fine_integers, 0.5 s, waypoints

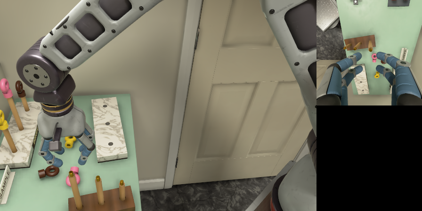R 680 330 237, 0 -1 -100, 57 82 -1, 33, tips 18 -25 147, 18 25 146, -18 25 146, -18 -25 146. Base. Camera 261 481 758, 52 -54 -66, -68 -73 6
67984,32986,23730,9307,29953,-150,3342,1842,-2476,14655,1842,2466,14641,-1842,2466,14641,-1842,-2465,14640,0,0,0

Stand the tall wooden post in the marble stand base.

68061,33184,22026,9430,29885,-22,3377,1842,-2324,14657,1842,2340,14646,-1842,2340,14646,-1842,-2342,14645,-8,-6,-1
